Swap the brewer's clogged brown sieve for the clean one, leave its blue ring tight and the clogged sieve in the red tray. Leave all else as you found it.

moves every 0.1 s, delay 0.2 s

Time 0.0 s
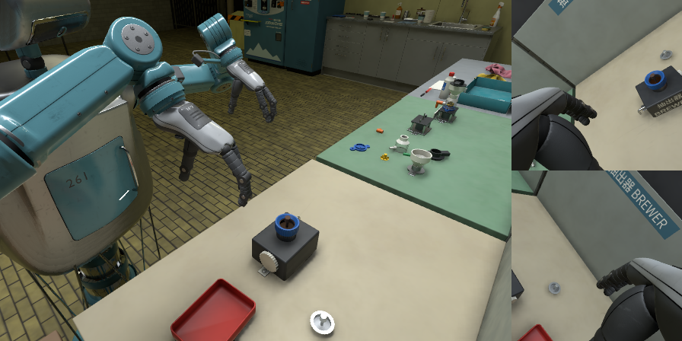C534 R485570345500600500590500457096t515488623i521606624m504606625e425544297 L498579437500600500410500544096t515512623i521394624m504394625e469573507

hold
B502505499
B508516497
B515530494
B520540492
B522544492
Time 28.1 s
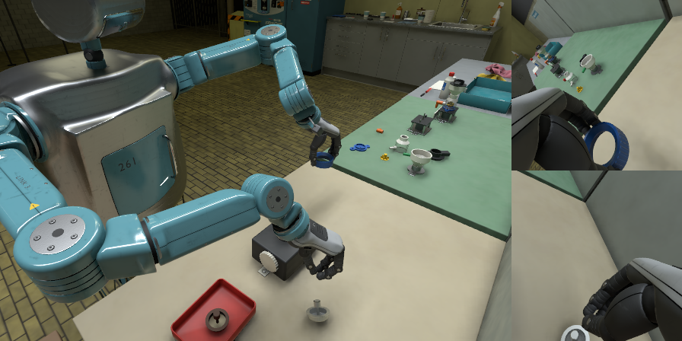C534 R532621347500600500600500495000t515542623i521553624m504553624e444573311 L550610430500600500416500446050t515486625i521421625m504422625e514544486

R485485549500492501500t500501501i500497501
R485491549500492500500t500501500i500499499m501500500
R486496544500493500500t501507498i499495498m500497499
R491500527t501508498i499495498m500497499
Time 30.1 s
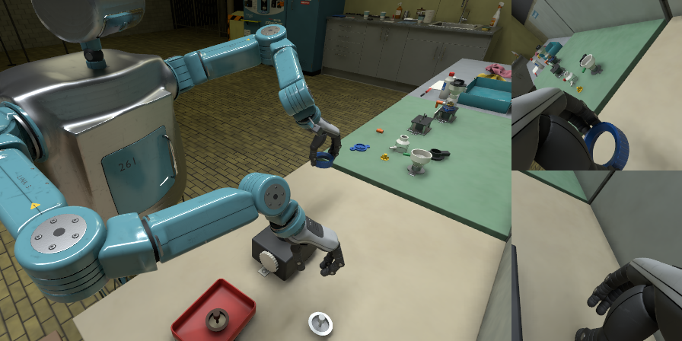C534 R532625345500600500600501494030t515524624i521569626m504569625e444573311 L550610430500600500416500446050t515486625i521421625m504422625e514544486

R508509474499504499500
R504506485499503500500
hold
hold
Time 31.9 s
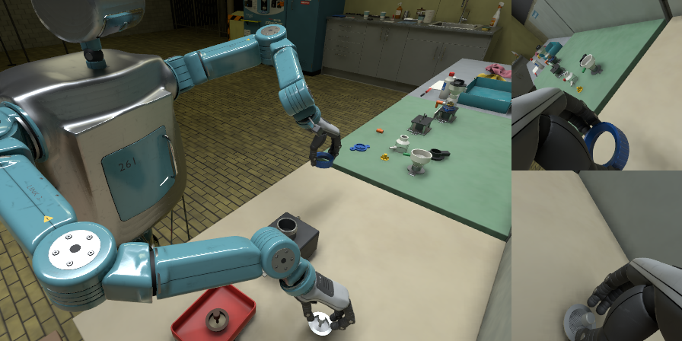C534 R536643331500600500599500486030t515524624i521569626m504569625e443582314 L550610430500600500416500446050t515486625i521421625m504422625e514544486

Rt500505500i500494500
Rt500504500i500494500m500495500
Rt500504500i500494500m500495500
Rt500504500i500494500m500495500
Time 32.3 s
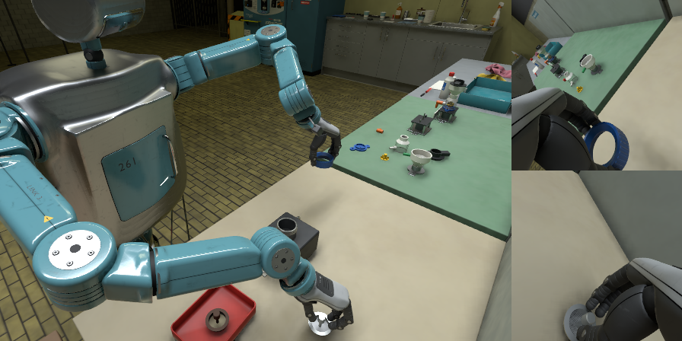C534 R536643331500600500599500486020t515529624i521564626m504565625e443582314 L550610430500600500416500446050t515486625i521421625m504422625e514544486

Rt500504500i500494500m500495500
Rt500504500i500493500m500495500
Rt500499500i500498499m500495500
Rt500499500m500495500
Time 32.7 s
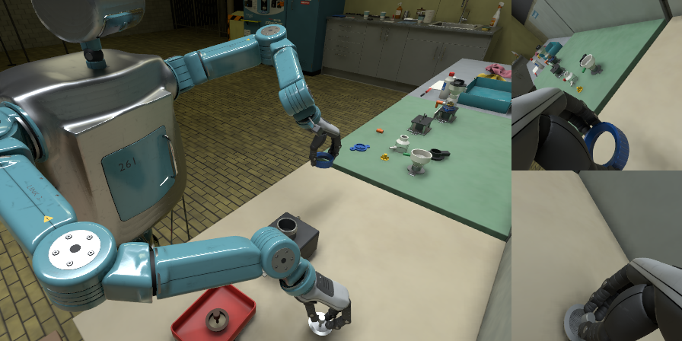C534 R536643331500600500599500486011t515532625i522558626m504559625e443582314 L550610430500600500416500446050t515486625i521421625m504422625e514544486

Rm500495500
Rt500503499i499498499m500500499
Rt501507498i499495499m500500499
Rt501510498i499494499m500500499
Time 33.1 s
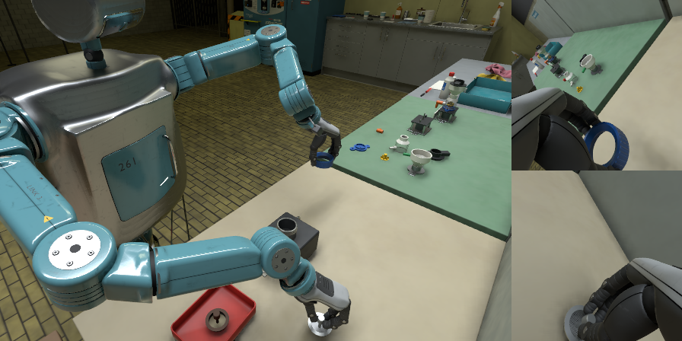C534 R536643331500600500599500486009t515531625i522556625m504553626e443582314 L550610430500600500416500446050t515486625i521421625m504422625e514544486

R500498500i500494498m500498499
R500488501t501508498
R499475503t501507498i500494498
R497464510500498499500
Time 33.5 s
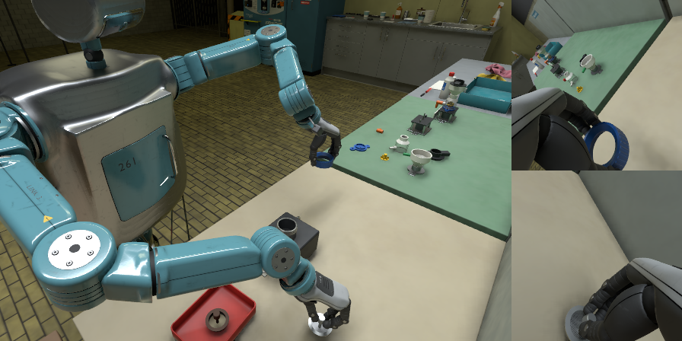C534 R536643332500600500599500486007t515533624i521556626m504554625e443582313 L550610430500600500416500446050t515486625i521421625m504422625e514544486

R494460519501497500500
R491463531500495500500
R489468540500494500500
R487472545500493501500
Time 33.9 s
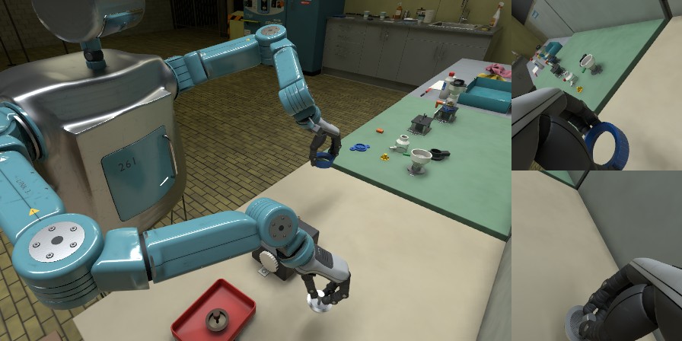C534 R534628337500600500599500490006t515534624i522556626m504554625e443576311 L550610430500600500416500446050t515486625i521421625m504422625e514544486

R486475547500492501500
R486480549500492500500
R486485551501492500500
R486490549501492500500e512499515
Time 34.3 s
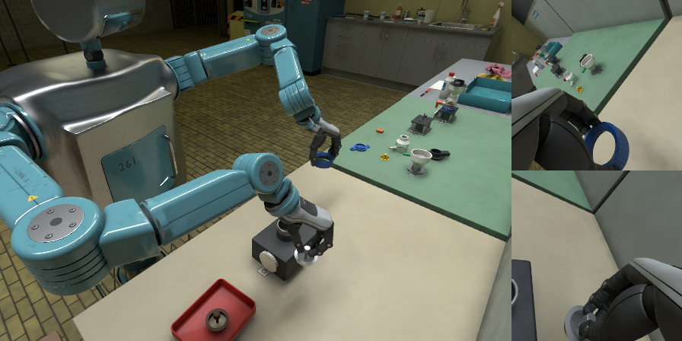C534 R528616357500600500600500500006t515534624i522556626m504554625e445570312 L550610430500600500416500446050t515486625i521421625m504422625e514544486

R487496544500493501500
R491503532500495501500
R494507520500497500500
R497506509
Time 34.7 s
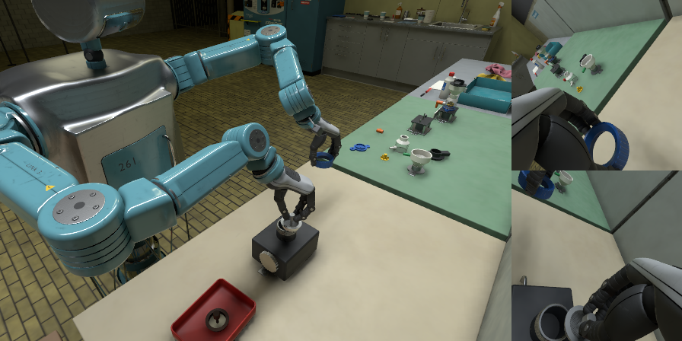C534 R523613376500600500599500511006t515534624i522556626m504554625e449568317 L550610430500600500416500446050t515486625i521421625m504422625e514544486

hold
hold
R499503500501500492500
R498506500502500485500
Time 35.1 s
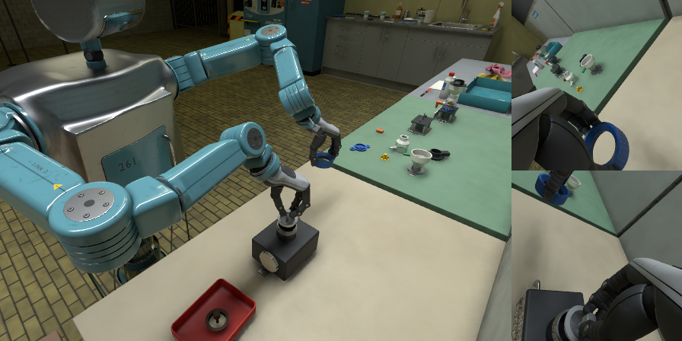C534 R521615380500600500599500513006t515534624i522556626m504554625e451569320 L550610430500600500416500446050t515486625i521421625m504422625e514544486

R495507500502500483500
R494507499502500484500
R494505500502499490500
R495503500
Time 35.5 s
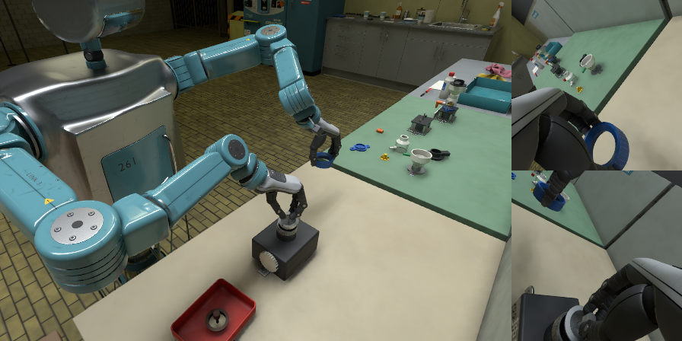C534 R521617380520598502597480512006t515534624i522556626m504554625e447574315 L550610430500600500416500446050t515486625i521421625m504422625e514544486

R496501500500500501500
R497501499499501504500
R502501500498500509500
R506502500498500514500i499493497m500499500
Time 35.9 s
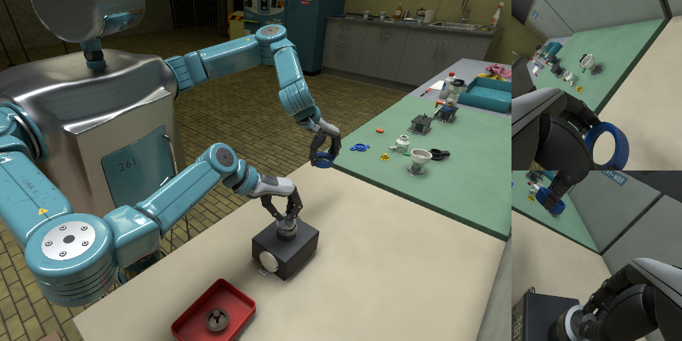C534 R519618380525597504596474513006t515534624i522556626m504554625e444577312 L550610430500600500416500446050t515486625i521421625m504422625e514544486

R508503501498500516500
R508504501498500515500
R505504501499500509500
R502503501500500503500
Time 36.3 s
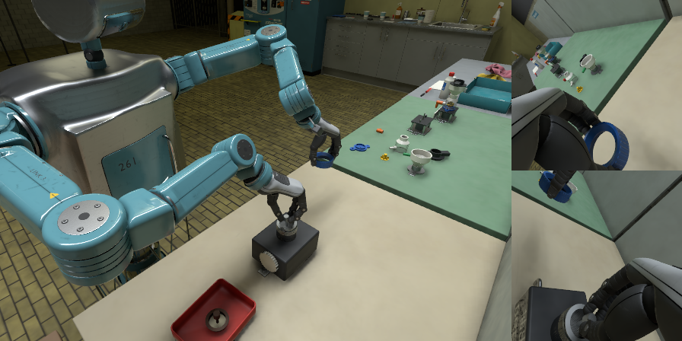C534 R521619380505600501599495513006t515534624i522555625m504554625e449572317 L550610430500600500416500446050t515486625i521421625m504422625e514544486

R501503500
hold
R500501500
Rt502508498
Rt501507498i499495498
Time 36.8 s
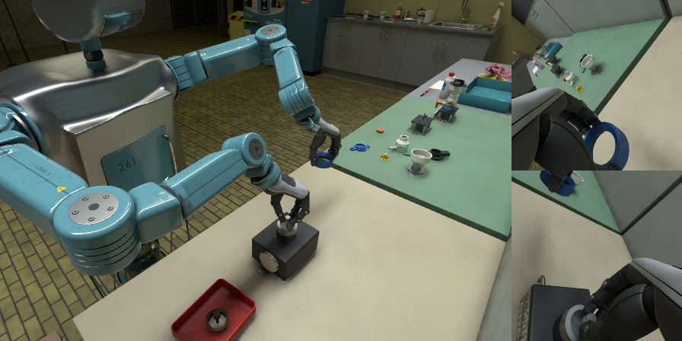C534 R522620380500600500599500513006t514533624i522555625m504554625e451571320 L550610430500600500416500446050t515486625i521421625m504422625e514544486

Rt500502500i500498500
Rt500499500i500501500m500501500
Rt500498500i500501500m500502500
Rt500498500i500502500m500503500
Rt500498500i500503500m500503500
Rt500495500i500507500m500507500
Rt501490500i500512500m500513500
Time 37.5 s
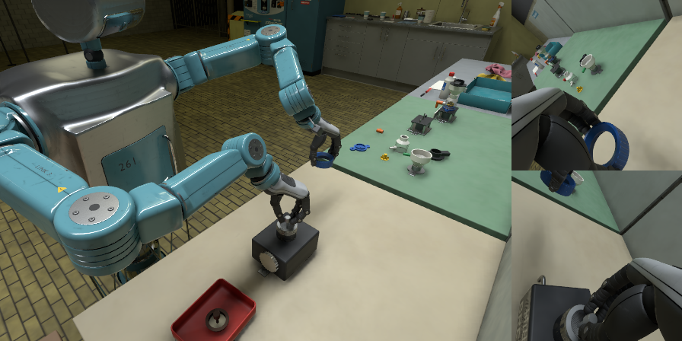C534 R522620380500600500599500513010t514531625i522557625m504556625e451571320 L550610430500600500416500446050t515486625i521421625m504422625e514544486

Rt501486500i500516500m500516500
Rt501483500i500518500m500519501
Rt500482500i500519500m500519501
Rt500482500i500518500m500519500
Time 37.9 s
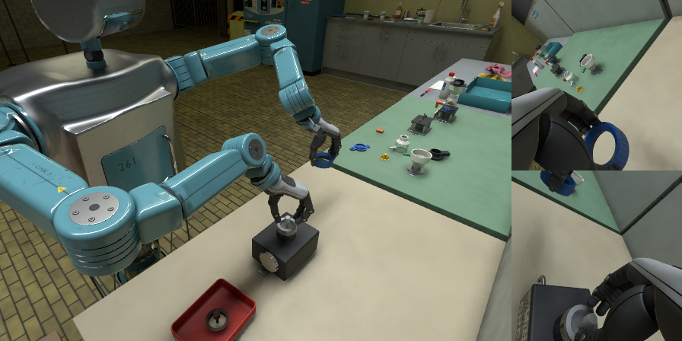C534 R522621380500600500599500513036t515520625i522571625m504571625e451571320 L550610430500600500416500446050t515486625i521421625m504422625e514544486

Rt500489500
hold
hold
hold
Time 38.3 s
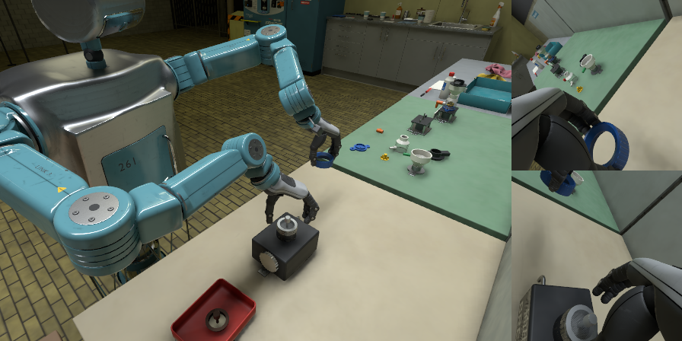C534 R522620380500600500599500513075t515501625i522591626m504591625e451571320 L550610430500600500416500446050t515486625i521421625m504422625e514544486

R500498500t500501500
R500490500
R500481499
R498475497
R496472494500501500500 L499500498
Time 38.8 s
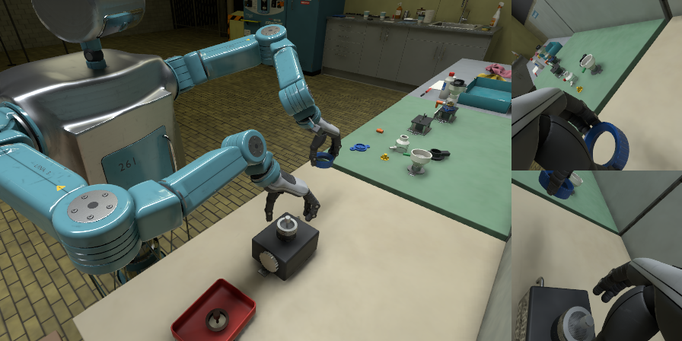C534 R522618380500600500599500513076t515501625i522592626m504592625e451571320 L550610430500600500416500446050t515486625i521421625m504422625e514544486

R490479485500502500500 L494500490
R484488475500503500500 L488500480
R478495463500505500500 L482500469
R474497456500506500500 L478499461
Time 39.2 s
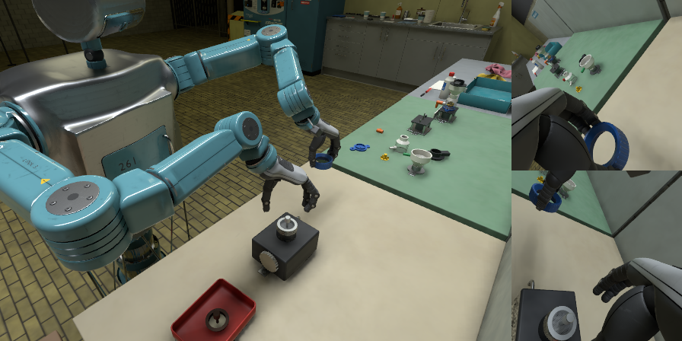C534 R519608376500600500599500511076t515501625i522592626m504592625e449565317 L549610428500600500416500446050t515486625i521421625m504422625e514544485

R472498453500506500500 L475499457e502494457
R471499453500506501500 L474500456
R471499453500507501500 L474500456
R471498454500507501500 L474500456
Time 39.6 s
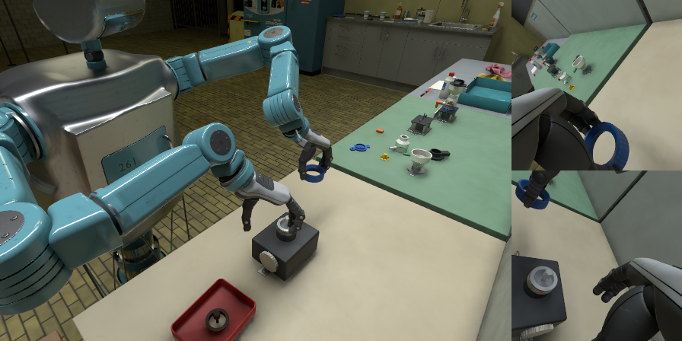C534 R508607357501600500600499502076t515501625i522592626m504592625e437564303 L539610411500600500416500446050t515486625i521421625m504422625e516543470

R471498454500506501500 L474499456
R472498453500506500500 L474500457e489500455
R472498453500506500500 L477500462
R471498453500506501500 L482501469
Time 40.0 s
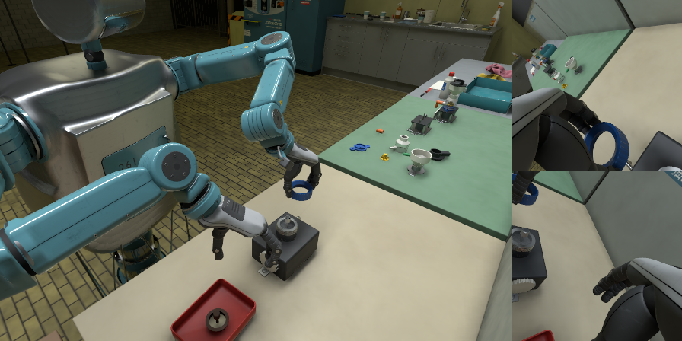C534 R497606339500600500600500494076t515501625i522592626m504592625e419564291 L530609394500600500416500446050t515486625i521421625m504422625e515543450

R471498454500506501500 L489506480
R472499455500507500500 L494510490
R476499461500506500500 L498508496
R482498470499504500500
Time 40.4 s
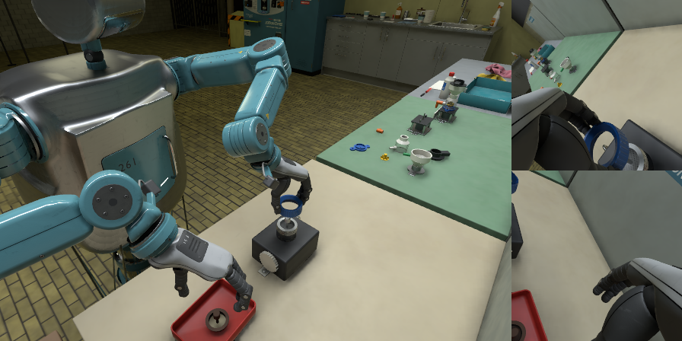C534 R485605319500600501599500485076t515501625i522592626m504592625e398564285 L522611381500600500416500446050t515486625i521421625m504422625e510545436

R490499483
R497500494500501501500
hold
hold
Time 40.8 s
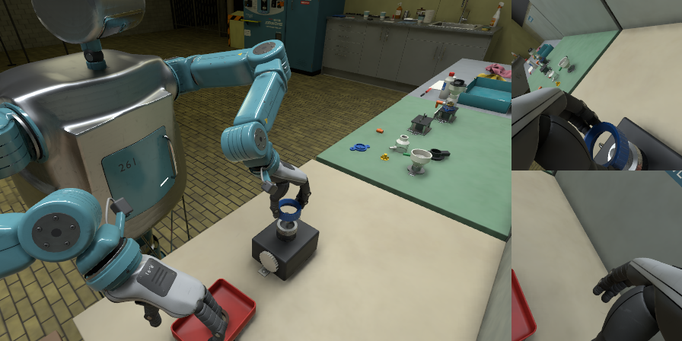C534 R477605306501600500598500479076t515501625i522592626m504592625e385564284 L521613380500600500416500446050t515486625i521421625m504422625e510546435

L500510501
L500520502
L500523501
R500500500 L500520501
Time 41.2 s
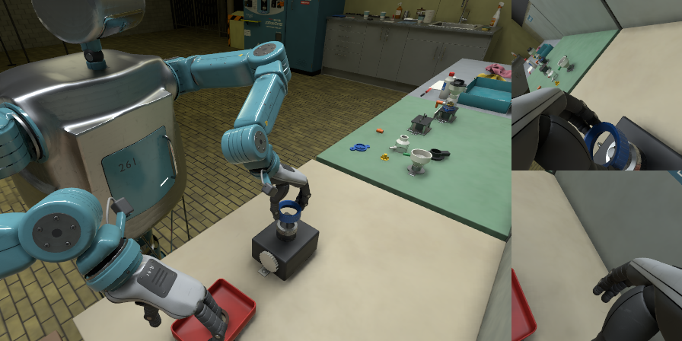C534 R477605306500600500598500478076t515501625i522592626m504592625e385564284 L521615380500600500416500446050t515486625i521421625m504422625e510547435

L500516500
L499512500500502500500
L500506500500510500500
L500502500500520500500e504492512
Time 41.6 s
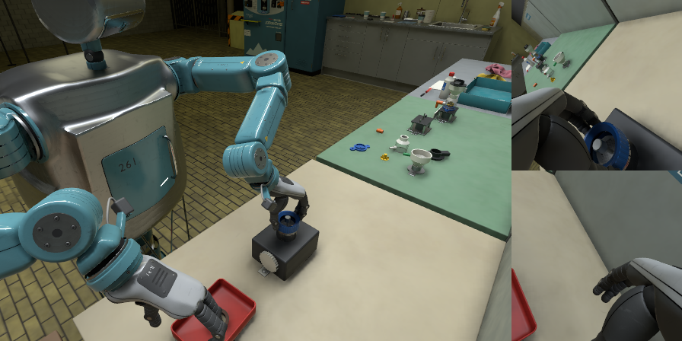C534 R477605306500600500598500478076t515501625i522592626m504592625e385564284 L521623380500600500415500447050t515487625i521421625m504422625e511552434

L500502500500532500500
L500502500500541500500
L500502500500546500500e510490535
L500502500500548500500
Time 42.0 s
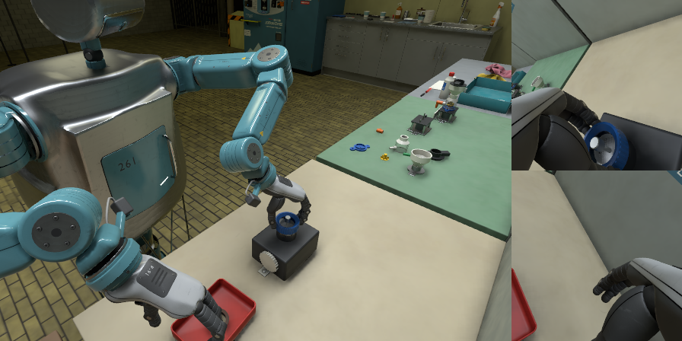C534 R477605306500600500598500478076t515501625i522592626m504592625e385563284 L521624380500600500402500479050t515486624i521421625m504422625e512550439

L500502500500548500500
L500501500500545500500e505495537
L500499500500534500500
L500497500500521500500
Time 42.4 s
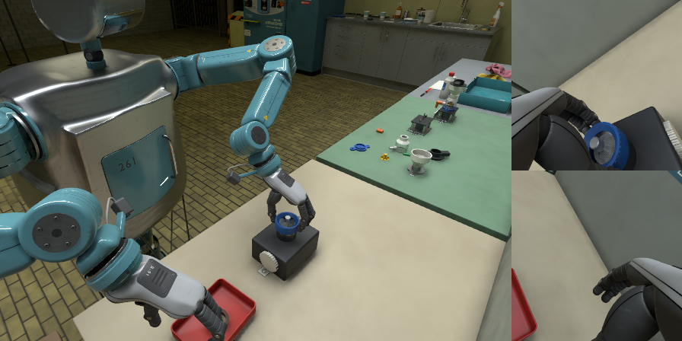C534 R477605306500600500598500478076t515501625i522592626m504592625e385563284 L521624380500600500411500545050t515487625i521421625m504422625e516547455

L500496500500510500500
hold
hold
L512498503500497500500t501480496i498514498m501507498
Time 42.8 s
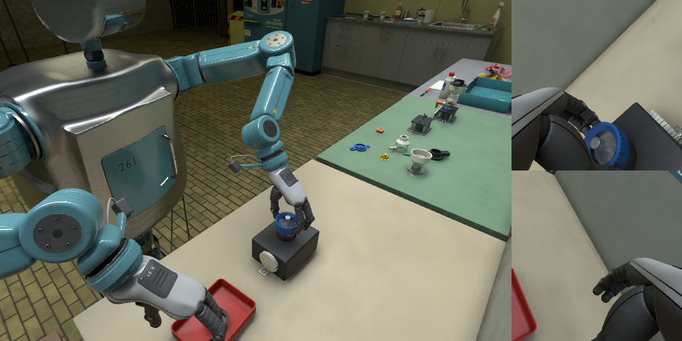C534 R477605305500600500598500478076t515501625i522592626m504592625e385563284 L521624380500600500426500568050t516486625i521420626m504422626e517545463

L524499504500494500500t500493500i499505500m501502500
L534499501500491499500t498499500i500499500m500498500
L536499492499491500500t498497500i501494500m499494501
R501502499500500500500 L526500481499492500500t503497500i501492500m499495500
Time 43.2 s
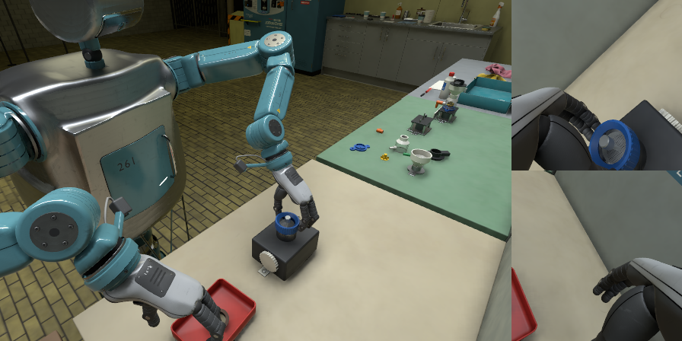C534 R477604306500600500598500478076t515501625i522592626m504592625e385563284 L524624381500600501424499565050t517491624i520425625m504426624e517546464

L515499475500491500500t505498500i500495500m499496500e497500472
L503499474500491500500t506503500i500494500m500493500
L494500475500491500500t508505500i500496500
L484502482500491500500t508507501
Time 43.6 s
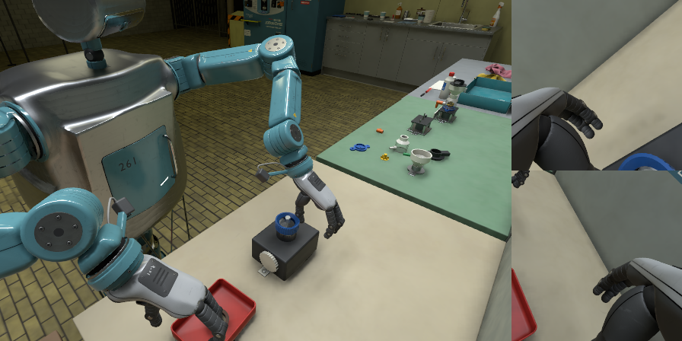C534 R477605306500600500598500478076t515501625i522592626m504592625e385563284 L537623375500600500416500554055t510488624i521418625m503419625e517547458

L476502490500491500500t508508500
R499499500 L473502502500492500500t504510500
R500499500 L476503512500492500500
L483502521500492500500t497508500e501495507
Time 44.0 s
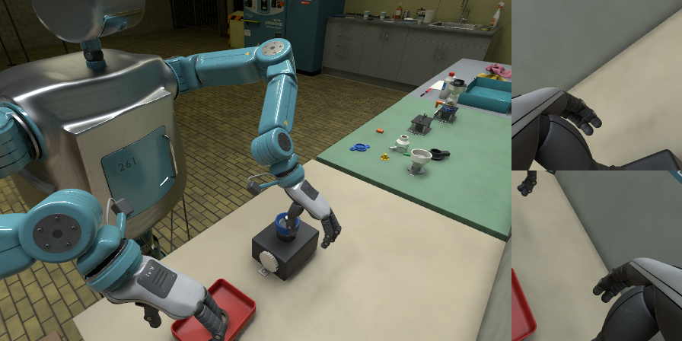C534 R477605305500600500598500478076t515501625i522592626m504592625e385563284 L532623368500600500410500544058t518488625i521414625m504414625e515547447

L490501527500492500500t495506500e502494513
L500501529500492500500t493503500e503496517
L510501528500492500500t492499500e503496519
L520501522501492500500t492495500e503500516
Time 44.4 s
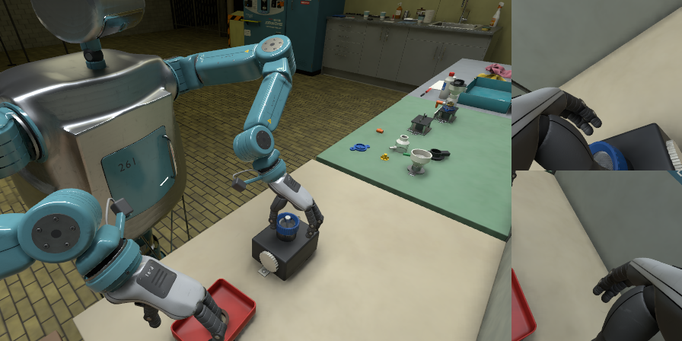C534 R477605305500600500598500478076t515501625i522592626m504592625e385563284 L524624376500600499405500532070t521499624i521414625m504414625e515546450

L526501514501492500500t493491500e502501510
L528501503500491500500t497489500
L526500492500491500500t501488500
L519500483500492500500t505490501
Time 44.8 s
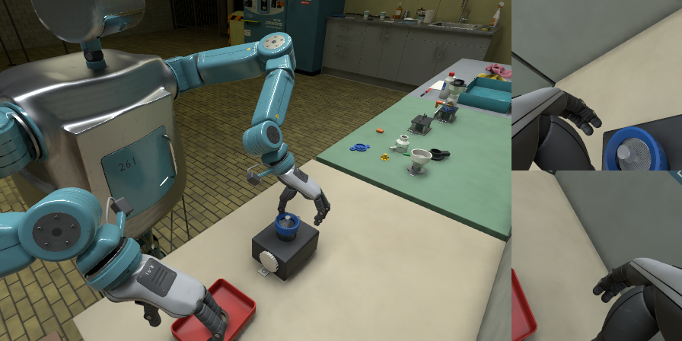C534 R477605306500600500598500478076t515501625i522592626m504592625e385563284 L532624385500600500402500521070t509500623i521414625m504414625e516545456

L510500478500492500500t508493501
L499500476500492500500t509497501
L489501478500491500500t509501501
L480502484500491500500t507505501
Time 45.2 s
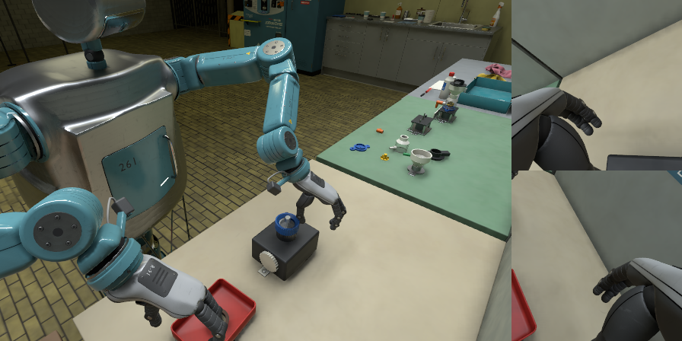C534 R477605306500600500598500478076t515501625i522592626m504592625e385563284 L539624379500600500400500509056t510485624i521414625m504414625e516548450

L475502493500492500500t505508501e493498481
L473502504500492500500t501510500
L475501513500492499500t497510500
L482502522500492500500t494509499
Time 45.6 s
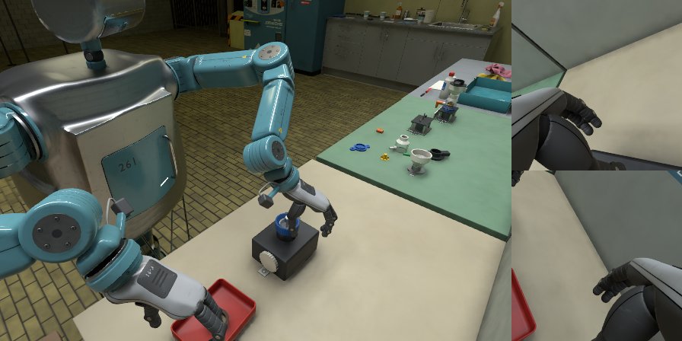C534 R477605305500600500598500478076t515501625i522592626m504592625e385563284 L531624373500600500400500497056t522485625i521414625m504414625e513548441

L491502528501492500500t492506499
L502501530501492500500t491501500
L512501528501492500500t490496500
L522501521500492500500t492492500e504497516
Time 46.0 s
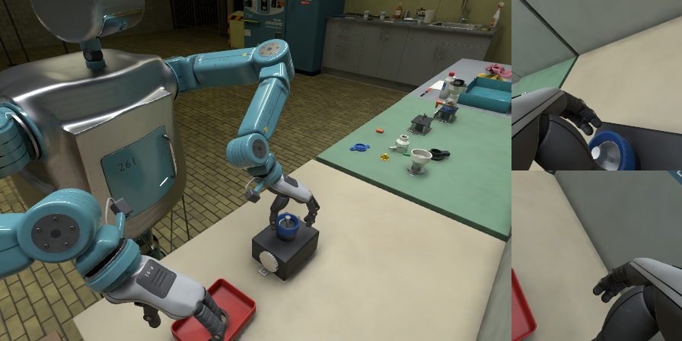C534 R477605305500600500598500478076t515501625i522592626m504592625e385563284 L524624382500600500401500485071t521500624i521414625m504414625e513547443

L527501512500492500500t497490500
L526500500500491500500t502490501
L523500491500491500500t506491501
L515500482500491500500t509493501
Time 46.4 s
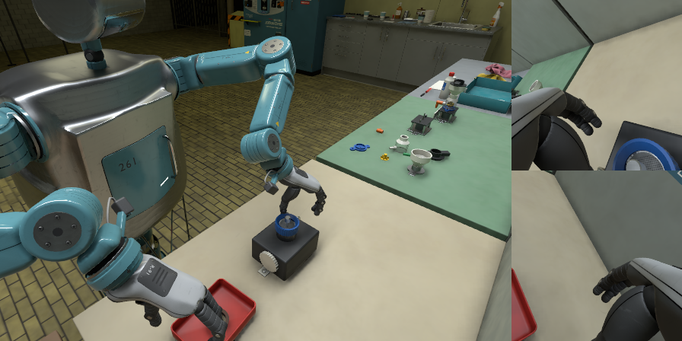C534 R477605306500600500598500478076t515501625i522592626m504592625e385563284 L533625390500600500403500474067t507496623i521414625m504414625e515547449

L506501476500492500500t510498501
L495501475500492500500t510502501
L485502479500492500500t507506501
L477501486500492500500t504508500
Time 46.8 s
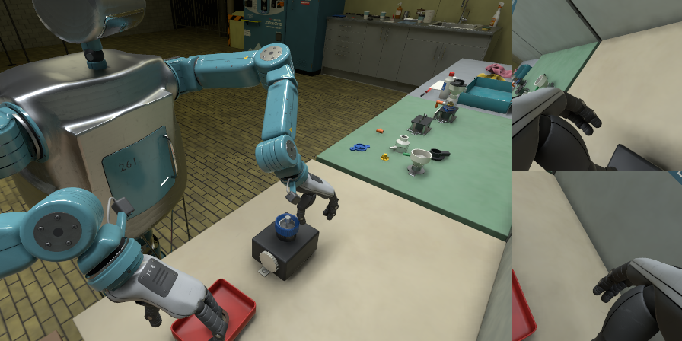C534 R477605306500600500598500478076t515501625i522592626m504592625e385563284 L538624383500600500407500463054t514483624i521414625m504414625e514549443

L471502494500492500500t500510500
L467502502500492500500t497510500e495499490
L464504507500493501500t493513500e496497493
L476502507501496500500t491509499
